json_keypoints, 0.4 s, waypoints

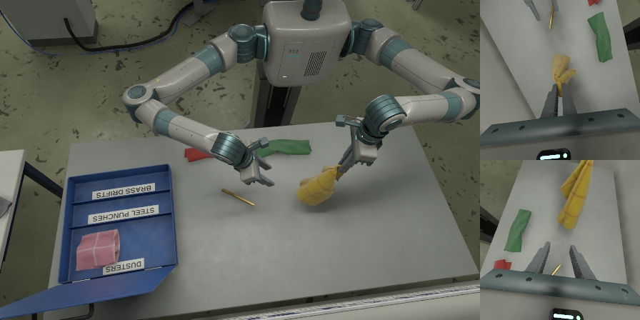R 547 -197 1123, 0 55 -83, 100 0 0, 51. L 581 23 1221, 7 -6 -100, -97 24 -8, 10. Base. Camera 939 -376 2045, -45 8 -89, 12 99 4
{"right": {"points": [546.1, -263.3, 1223.4, 511.2, -197.1, 1123.1, 582.1, -197.3, 1123.3]}, "left": {"points": [573.6, 30.8, 1340.8, 567.1, 26.7, 1220.1, 595.9, 19.5, 1222.5]}, "base": [0.0, 0.0, 0.000]}

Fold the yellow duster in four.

{"right": {"points": [544.1, -258.8, 1216.0, 509.2, -196.9, 1113.1, 580.1, -197.1, 1113.3]}, "left": {"points": [613.3, 42.6, 1340.8, 612.6, 45.6, 1220.1, 634.4, 31.0, 1222.5]}, "base": [0.0, 0.4, 0.000]}
